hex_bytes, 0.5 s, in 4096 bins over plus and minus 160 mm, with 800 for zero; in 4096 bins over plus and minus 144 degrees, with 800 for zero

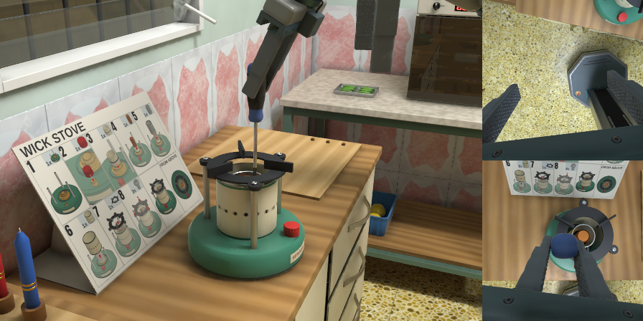R 27 233 898, -38 90 23, 51 0 86, 33. L 170 137 710, 0 100 0, 6 0 100, 128. Base. Camera 1455, 0 38 92, 100 0 0

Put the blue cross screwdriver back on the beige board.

8959457387DD7F07BECC0800800800800800800000800800800
